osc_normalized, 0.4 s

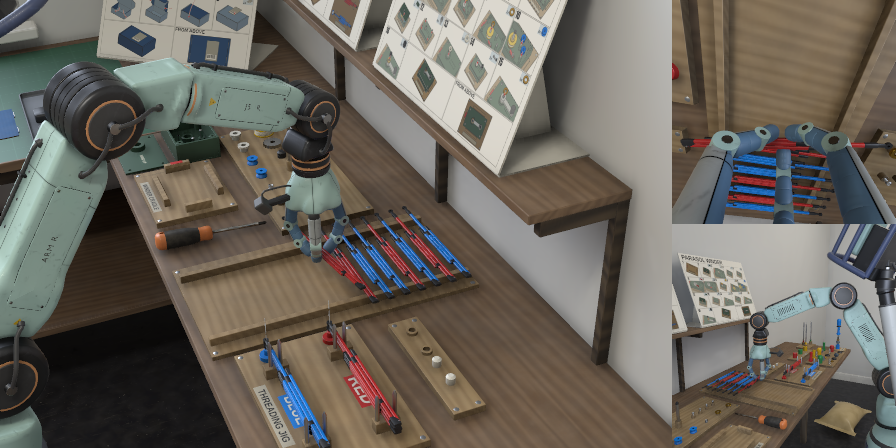R 499 130 61, 0 0 -100, 32 95 0, 16, tips 0 -15 146, 10 4 145, -19 10 147. Base. Camera 73 -1149 952, 29 80 -53, 93 -36 -4

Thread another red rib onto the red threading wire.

[-0.055, -0.378, 0.250, -0.004, -0.034, -0.087, 0.99, 0.000, 0.000, 0.000, 0.000, 0.000, 0.000, 0.000, 0.000, 0.000, 0.000, 0.000, 0.000]
